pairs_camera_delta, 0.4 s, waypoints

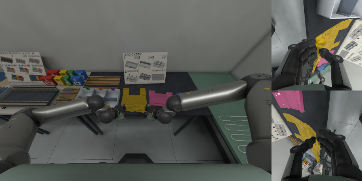R 76 151 658, -27 13 95, 0 99 -13, 0, tips 0 -10 145, 23 11 146, 0 7 145, -23 10 147. L -81 149 658, 25 13 96, 1 -99 13, 0, tips 0 10 145, 23 -11 147, 0 -7 146, -23 -10 147. Base. Head 0 49. Camera 1431, 0 -66 -75

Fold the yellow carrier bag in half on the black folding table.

R: position x=-1 y=-27 z=-26 rotation rx=-8.4 ry=+2.5 rz=-1.2 thumb thumb_x=+0 thumb_y=+2 thumb_z=-1 index index_x=+0 index_y=+0 index_z=+0 middle middle_x=+0 middle_y=-1 middle_z=+0 ring ring_x=+0 ring_y=+0 ring_z=+0 | L: position x=+2 y=-26 z=-26 rotation rx=-8.4 ry=-1.7 rz=+0.5 thumb thumb_x=+0 thumb_y=-1 thumb_z=-1 index index_x=+0 index_y=+0 index_z=+0 middle middle_x=+0 middle_y=+4 middle_z=-1 ring ring_x=+0 ring_y=-1 ring_z=+0 | base forward=+0 left=+0 turn_left=+0.0
